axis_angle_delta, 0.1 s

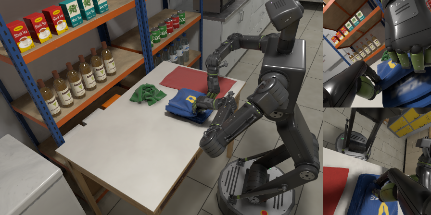R 372 -70 927, 48 -6 -88, -68 61 -41, 3, tips 18 43 124, 20 61 125, 5 61 124, -13 56 121, -27 57 110. L 402 64 926, 50 -11 -86, -85 13 -51, 1, tips 11 -33 123, 22 -48 125, 5 -50 127, -12 -48 122, -28 -48 109. Base. Camera 79 1121 1872, 35 -68 -64, -92 -39 -10

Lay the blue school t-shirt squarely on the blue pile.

right position: -0.2 0.0 -0.1; rotation: 0.47 0.36 -0.81 0.2; gripper: 0.0; thumb: 0.2 3.2 -1.8; index: 0.0 -1.8 -0.7; middle: 0.0 -0.8 -0.3; ring: 0.0 -0.4 -0.1; little: 0.0 0.0 0.0
left position: -0.2 0.1 -0.1; rotation: 0.95 -0.16 0.26 0.1; gripper: 0.0; thumb: 0.8 -3.3 -1.5; index: -0.3 1.9 -0.9; middle: -0.1 1.4 -0.7; ring: 0.0 0.1 0.0; little: 0.0 0.0 0.0
base: 0.0 0.0 0.0
